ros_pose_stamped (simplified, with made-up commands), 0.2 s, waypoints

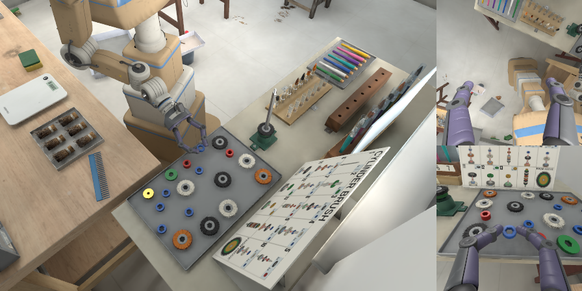R 387 -378 44, 83 -37 -41, -41 -91 0, 21, tips 0 -19 146, 0 19 146. L 421 214 479, 0 0 -100, 0 -100 0, 126, tips 0 75 146, 0 -74 147. Base. Camera 622 -822 804, -20 51 -83, 93 37 1
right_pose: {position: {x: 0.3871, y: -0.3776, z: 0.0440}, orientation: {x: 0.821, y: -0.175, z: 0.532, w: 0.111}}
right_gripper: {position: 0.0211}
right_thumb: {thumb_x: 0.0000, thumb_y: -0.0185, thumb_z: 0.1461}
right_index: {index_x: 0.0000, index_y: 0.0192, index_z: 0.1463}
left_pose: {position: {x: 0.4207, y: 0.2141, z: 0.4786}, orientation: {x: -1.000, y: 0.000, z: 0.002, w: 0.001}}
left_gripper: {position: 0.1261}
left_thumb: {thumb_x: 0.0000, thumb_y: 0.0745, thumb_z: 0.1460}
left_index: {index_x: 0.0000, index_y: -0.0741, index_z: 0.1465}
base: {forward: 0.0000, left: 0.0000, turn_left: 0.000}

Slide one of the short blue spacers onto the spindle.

right_pose: {position: {x: 0.4553, y: -0.3368, z: 0.1592}, orientation: {x: 0.833, y: -0.094, z: 0.542, w: 0.060}}
right_gripper: {position: 0.0062}
right_thumb: {thumb_x: 0.0000, thumb_y: -0.0138, thumb_z: 0.1446}
right_index: {index_x: 0.0000, index_y: 0.0131, index_z: 0.1447}
left_pose: {position: {x: 0.4212, y: 0.2142, z: 0.4788}, orientation: {x: -1.000, y: 0.000, z: 0.001, w: 0.001}}
base: {forward: 0.0004, left: -0.0002, turn_left: 0.001}
